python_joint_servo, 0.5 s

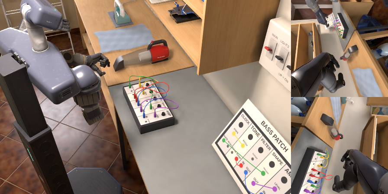R joints -62 32 -16 105 -66 -115 -17, 353 32 1083, 43 -71 -56, 86 51 2, 32, tips 16 14 108, 16 79 109, 6 43 74, -10 40 66, -21 39 59. L joints -84 -67 124 73 117 -91 -133, 425 518 1111, 82 0 -57, 0 100 -1, 8, tips 18 -30 107, 18 -64 108, 7 -43 74, -10 -40 66, -21 -39 60. Torso joints 628. Base. Camera -356 -1067 2053, 49 56 -67, 73 -68 -3
right.servo_j([-1.078, 0.560, -0.280, 1.826, -1.151, -2.010, -0.293])
right.gripper.move(0.032)
right.move_thumb(0.016, 0.014, 0.108)
right.move_index(0.016, 0.079, 0.109)
right.move_middle(0.006, 0.043, 0.074)
right.move_ring(-0.010, 0.040, 0.066)
right.move_little(-0.021, 0.039, 0.059)
left.servo_j([-1.463, -1.163, 2.164, 1.280, 2.035, -1.593, -2.315])
left.gripper.move(0.008)
left.move_thumb(0.018, -0.030, 0.107)
left.move_index(0.018, -0.064, 0.108)
left.move_middle(0.007, -0.043, 0.074)
left.move_ring(-0.010, -0.040, 0.066)
left.move_little(-0.021, -0.039, 0.060)
torso.move(0.628)
base.move(0.000, 0.000, 0.000)

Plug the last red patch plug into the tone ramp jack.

right.servo_j([-1.238, 0.619, -0.145, 1.767, -1.221, -2.011, -0.314])
right.move_thumb(0.015, 0.015, 0.109)
right.move_middle(0.007, 0.043, 0.075)
right.move_ring(-0.010, 0.040, 0.065)
left.servo_j([-1.463, -1.164, 2.164, 1.281, 2.035, -1.592, -2.314])
left.move_index(0.017, -0.064, 0.108)
left.move_little(-0.021, -0.039, 0.059)
